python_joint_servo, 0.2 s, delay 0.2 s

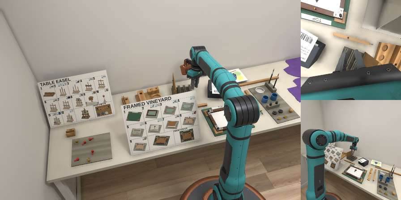R joints 1 4 99 6 87 -30, 652 12 929, -18 10 -98, -45 87 17, 24. Base. Camera -475 451 2008, 70 -10 -70, -20 -98 -6
arm.servo_j([0.018, 0.066, 1.733, 0.099, 1.525, -0.519])
arm.gripper.move(0.024)
base.move(0.000, 0.000, 0.000)

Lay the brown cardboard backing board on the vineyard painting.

arm.servo_j([-0.154, 0.122, 1.607, 0.028, 1.412, 0.248])
